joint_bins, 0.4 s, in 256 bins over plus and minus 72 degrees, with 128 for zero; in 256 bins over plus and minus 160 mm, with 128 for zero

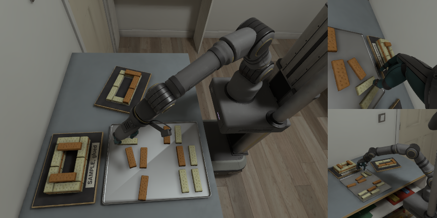R joints -33 34 -3 75 -18 34 16, 577 278 82, 9 -14 -99, 91 41 2, 18, tips 12 18 104, 13 60 105, 5 37 62. Torso joints 470. Base. Camera 498 519 631, -8 -55 -83, -100 6 6

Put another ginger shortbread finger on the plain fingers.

123 135 125 129 131 121 145 61 128 128 128 128 128 128 128 128 128 128 128 128 128
